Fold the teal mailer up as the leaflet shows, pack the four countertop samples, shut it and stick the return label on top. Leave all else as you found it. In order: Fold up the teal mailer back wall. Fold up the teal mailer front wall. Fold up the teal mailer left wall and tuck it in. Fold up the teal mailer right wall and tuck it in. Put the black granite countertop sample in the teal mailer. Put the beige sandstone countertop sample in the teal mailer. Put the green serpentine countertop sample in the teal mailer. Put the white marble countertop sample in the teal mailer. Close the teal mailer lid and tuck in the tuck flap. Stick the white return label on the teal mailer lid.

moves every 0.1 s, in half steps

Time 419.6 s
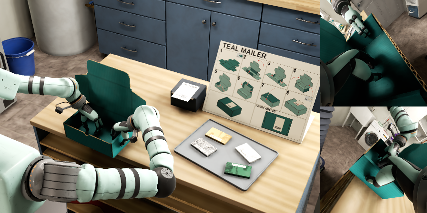C539 R459786557488599506417487554014t519530602i517557605m504557605e496751473 L428792582495600501405495531024t513479605i518442606m503442605e338734582

Li501495501
Rt497521491i500480492m500490496
hold
Rm500494498
Rt498520491 Li500494501
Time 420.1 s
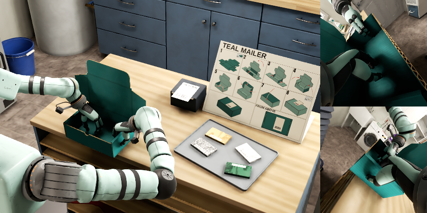C539 R459786557487599507417485554004t519533602i515549603m504550603e496752472 L429792582495600501405495530024t513479605i518442605m503442605e338734582

R500488504505500504500i502485494
R500486504508500510500m500495499
R500482504508502511500t498521490i501484493m500494498
R500480504508502511500 Li501494502
R500480504508500511500t498523489i498483492m500493497
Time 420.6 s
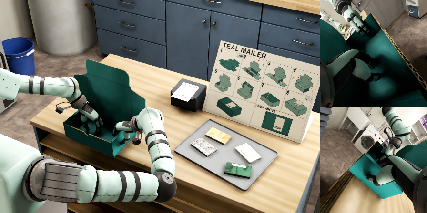C539 R459785557481597512418478553004t519533603i519549604m503550604e496753471 L429792582495600501405495530024t513479605i517443605m503443605e338734582

R500482504508500511500
R500482504
R500484504505502504500
hold
Li502493502
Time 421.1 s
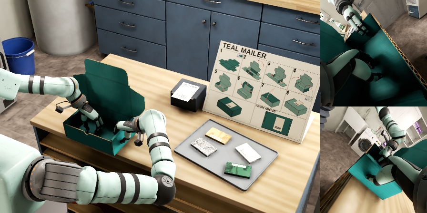C539 R459784557476596515419472552004t519533603i517549604m503550604e496755470 L429791582495600501405495530024t513479605i517443605m503443605e338734582

hold
R499490503497500495500
R497492504492498486500
R497492506489498481500 Li502492502
R496492505489500481500
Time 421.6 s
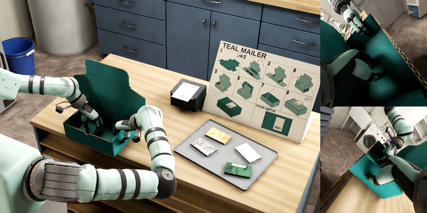C539 R459785558487599508416485552004t519533603i517549604m503550604e496752473 L429792582495600501405495530024t513479605i518442605m503443605e338734582

R497494504489500481500
R497494504489498481500
R496496505490498482500
R497498504490498482500
R497502504491500484500
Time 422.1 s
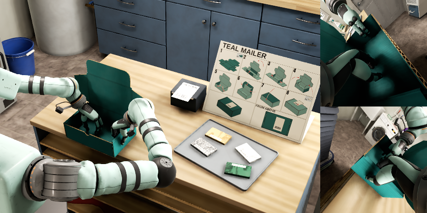C539 R459786558502600498414503551004t519532603i517548604m503549603e496746479 L428792583495600501405495530024t513479605i518442606m503443605e338734582

R497508504492502486500 Li502494501
R499508503495500491500m501496498
hold
Li502496501
hold
hold
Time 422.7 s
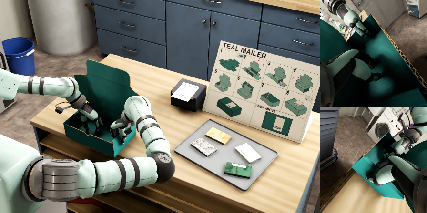C539 R459786558509599495414511551003t519532603i517548603m504548603e496744481 L428792583495600501405495530025t513479605i518441606m503443605e338734582

R500510500497502495500 Li502496501
R499514498493502488500
R498518496491502484500t499524488m500497500 Li502497501
R498520496491502484500
R500520496492500489500t498526488i500487495m500495499
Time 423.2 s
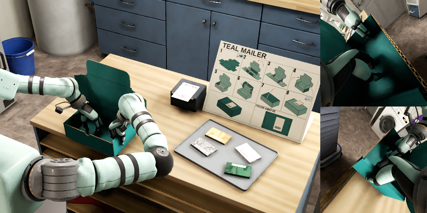C539 R459787558520597489417523551004t518531604i517547603m504548603e495741484 L428792583495600501405495530025t513479605i518441606m503443605e338734582

R503520496495500496500 Li502498501
hold
Li502499501
R504518495
R504512495 L495510496
R504506495 L494500497i501499501
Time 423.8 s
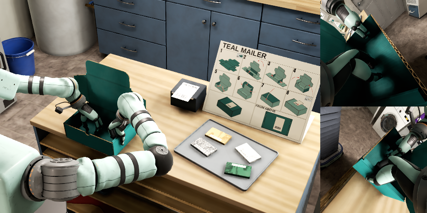C539 R459786558521597487417524551004t517531604i517547603m504548603e495741485 L428792582495600501405495530025t513479605i518441606m503443605e338734582

R507502501 L493482499i501500501
R511500508 L492464502i500501500
R514500517 L488442507501498502500i499502499e490458508
R518500529 L482430510501496502500i499502499
R519500535 L481424511500496500500
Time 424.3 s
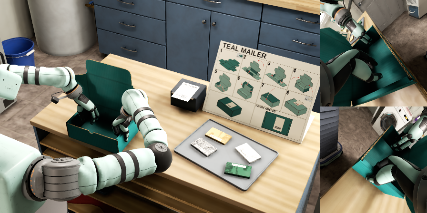C539 R463786563521597487417524550005t517531604i517547604m503549604e494740488 L425779584493600502404493529024t513479605i518442606m503443605e335726584

R520500537 L480422513498496501500
R518500533 L478422514498496501500
R515500528 L476424515500494500500
R509500516t501527486m500492496 L482448510
hold
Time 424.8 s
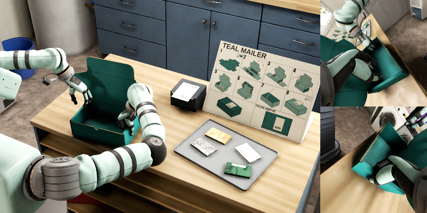C539 R467786570521597487417524550005t516531604i517547604m503550604e490739494 L420762588493600501403493525024t513479605i518442606m503443605e329715584

L499496498
hold
Rt501523489i499489495m501493497
Rt500510497i500495498m500497499 L492496498
Rt500499500i501500500m500501500 L482490496
Rt500499500i501501500 L476488497
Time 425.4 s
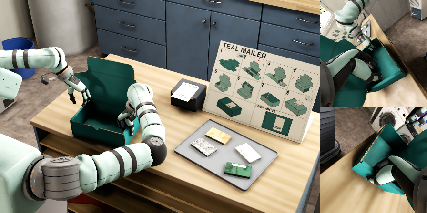C539 R467786570521597487417524550007t516529605i517548604m503550604e490739494 L418761588493600501403493525024t513479605i518442606m503443605e327715584

R499496498t500499499i500502500m500502500 L473488497
R501466497t500499499i500502500m500503500 L450486500497488499500
R501426497t500496499i500505500m500505500 L420484507495472496500
R499402494500502500500t498487500i500513501m500511501 L398484510493464492500
R500396491502506499500t498484500i500518501m500515501 L391484509491462491500
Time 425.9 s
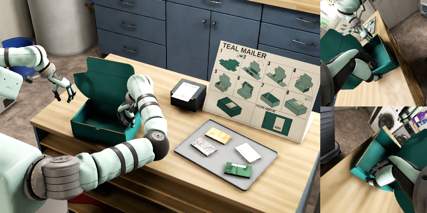C539 R467773570521597487418524551019t516524604i518554604m503557604e492732494 L402758589497600498400497508024t513479605i518442606m503443605e308711581

R509422475506520503500t498482501i500520501m500518501 L405486509492466493500e405478461
R521458454509538509500t498482500i500519500m500519500 L424488507493472495500e428476464
R528478443511548512500t499481500i500518500m500519500 L439488506494476497500
R532484442514552513500m500512500 L444490506495476498500
R529484441513552511500i500505500m500505500 L441490505495478496500
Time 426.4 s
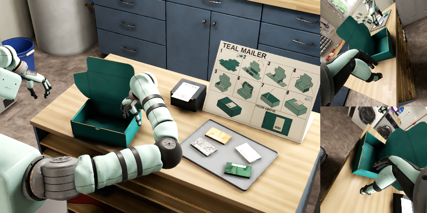C539 R472761559510599491439513578075t513497605i518584605m503584605e502727476 L381755592504600492402502480024t513479605i518442606m503443605e286705570

R526484440513550511500 L438490504495478496500
R525484441513550511500 L437490505495478496500
R524484444513550511500 L439490506495478496500
R516488462507534508500 L461492503496486497500
R507496483502512504500 L487496500498494501500
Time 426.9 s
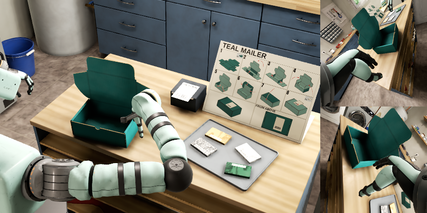C539 R478757545500600501476499597078t513494604i518584605m503585605e507722452 L366753593510599489407505463024t513479605i518442606m503443605e275701559

hold
L501500502
hold
B506497500
B519490500
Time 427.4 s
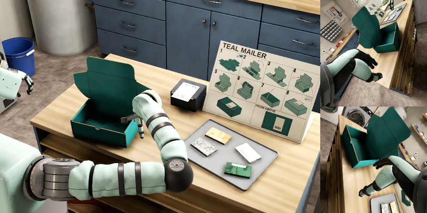C539 R478757545499600501478499598078t513494604i518584605m503585605e507722452 L366753594510599489408505462024t513479605i518442606m503443605e275701559

R505500502 B532482499
B540477498
B543476498
B540479499
B529484500
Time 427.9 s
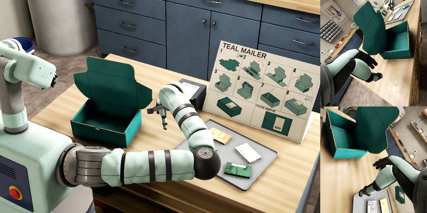C539 R501759558498600500479499598078t513494604i518584605m503585605e527722464 L389754608509599488408504462024t513479605i518442606m503443605e296701572

B515492500
hold
hold
hold
hold
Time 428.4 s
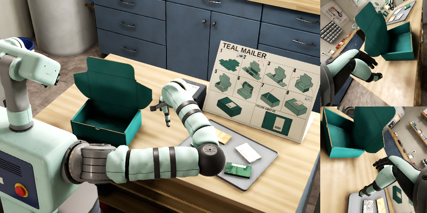C539 R501757558500600501479499598078t513494604i518584605m503585605e531721466 L389753608510599489408505462024t513479605i518442606m503443605e299701574

hold
hold
hold
hold
hold
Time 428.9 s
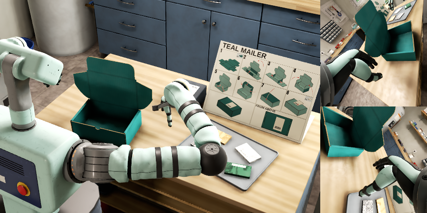C539 R503758559499600501479499598078t513494604i518584605m503585605e531722466 L391753609509599489408504462024t513479605i518442606m503443605e299701574

R530514492500530500500
R568534490500560500500
R579538486500570500500
R578538484499572498500
R575538483499572498500
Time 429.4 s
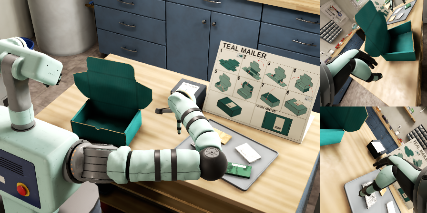C539 R518766556499600500527500596078t513494604i518584605m503585605e531721461 L391753609509599489408504462024t513479605i518442606m503443605e299701574

R575538486499572498500
R576538488499574498500
R571534488501568497500
R544520489501542497500
R515506494
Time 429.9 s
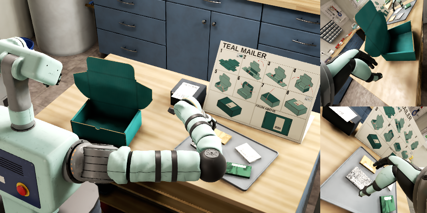C539 R536775553500600500576500565078t513494604i518584605m503585605e531725463 L391753609509599489408504462024t513479605i518442606m503443605e299701574

hold
hold
hold
hold
hold
R499496498
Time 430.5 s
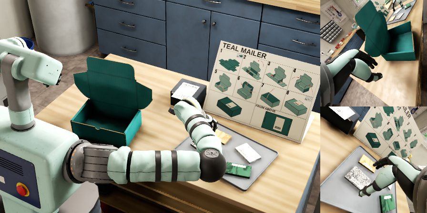C539 R536775553500600500576500565078t513494604i518584605m503585605e531725464 L390753609509599489408504462024t513479605i518442606m503443605e299701574

hold
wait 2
R503528501
R505558504
R503560505
R502546503
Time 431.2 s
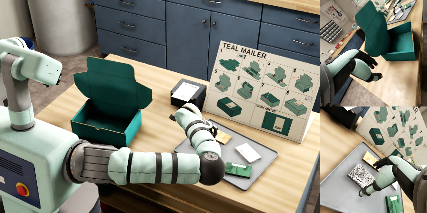C539 R537785554500600500576500565078t513494604i518584605m503585605e530730465 L390753609509599489408504462024t513479605i518442606m503443605e299701574

R500534500
R499526498
R496514497
hold
hold
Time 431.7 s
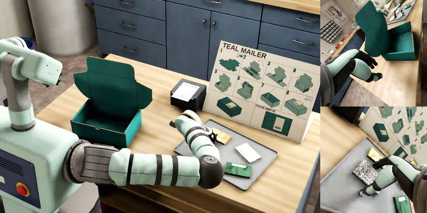C539 R537791554500600500576500565078t513494604i518584605m503585605e530734466 L390753609509599489408504462024t513479605i518442606m503443605e299701574

hold
Rt500506500i500495500m500495500
hold
Rt500505500i500496500m500495500
Rt500505500i500496500m500495500
Rt500506500i500495500m500495500
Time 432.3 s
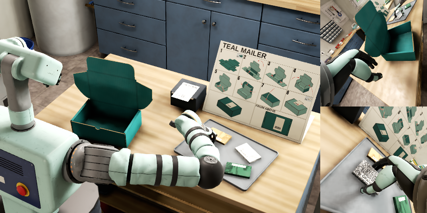C539 R537791554500600500576500565064t513501604i518578605m503578605e530734466 L390753609509599489408504462024t513479605i518442606m503443605e299701574

Rm500495500
Rt500505500i500496500m500495500
Rt500505500i500496500m500495500
Rt500505500i500495500m500495500
Rt500505500m500498500
Ri500498500
Rt500512499i500494500m500497499
Rt501520498i500488499m500494499
Rt501521497i500487499m500493499
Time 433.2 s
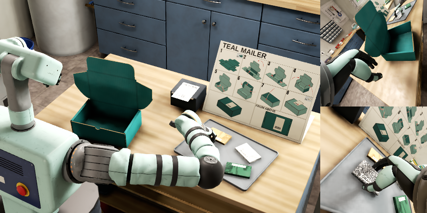C539 R537791554500600500576500565051t513508604i518572605m503572605e530734466 L390753609509599489408504462024t513479605i518442606m503443605e299701574

R498482497t501522497i500485499m500491499
R491456491
R477436496500486500500
R460424511500460500500
R447428520500442500500
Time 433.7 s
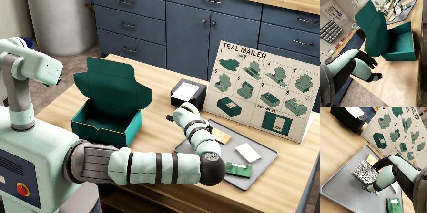C539 R534782554500600500571500571049t513509605i518571606m503571605e530728464 L391753609509599489408504462024t513479605i518442606m503443605e299701574

R440444524500434500500
R435464522500430500500
R434478521500430500500
R433484519501430502500
R431486520501430502500
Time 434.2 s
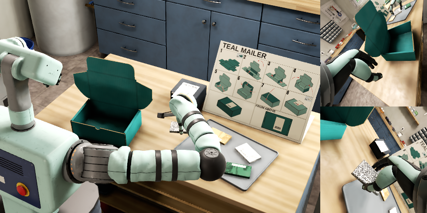C539 R515771561501600500509500600049t513509605i518571606m503571605e530726466 L391753609509599489408504462024t513479605i518442606m503443605e299701574

R431486520501430502500
R430486518500430500500
R432488517500430500500
R431486520501430502500
R431486520501430502500
